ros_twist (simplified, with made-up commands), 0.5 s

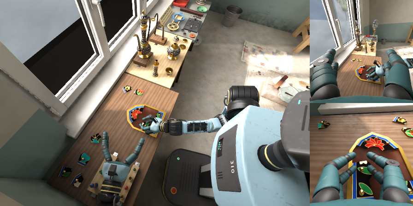R 451 -168 48, 77 -15 -62, -20 -98 -1, 23, tips 19 -20 131, 19 20 131, -19 22 131, -19 -20 131. L 475 21 339, 10 -99 -7, -99 -9 -8, 112, tips 19 66 131, 19 -66 131, -19 -66 131, -19 66 131. Base. Camera 362 142 869, 7 -49 -87, -97 -23 6

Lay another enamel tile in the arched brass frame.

right_twist: {linear: {x: -0.001, y: 0.000, z: 0.028}, angular: {x: 0.00, y: 0.00, z: 0.00}}
right_gripper: {position: 0.023}
right_thumb: {thumb_x: 0.000, thumb_y: 0.000, thumb_z: 0.000}
right_index: {index_x: 0.000, index_y: 0.000, index_z: 0.000}
right_middle: {middle_x: 0.000, middle_y: 0.000, middle_z: 0.000}
right_ring: {ring_x: 0.000, ring_y: 0.000, ring_z: 0.000}
left_twist: {linear: {x: 0.000, y: 0.000, z: 0.000}, angular: {x: 0.00, y: 0.00, z: 0.00}}
left_gripper: {position: 0.112}
left_thumb: {thumb_x: 0.000, thumb_y: 0.000, thumb_z: 0.000}
left_index: {index_x: 0.000, index_y: 0.000, index_z: 0.000}
left_middle: {middle_x: 0.000, middle_y: 0.000, middle_z: 0.000}
left_ring: {ring_x: 0.000, ring_y: 0.000, ring_z: 0.000}
cmd_vel: {linear: {x: 0.000, y: 0.000}, angular: {z: 0.000}}
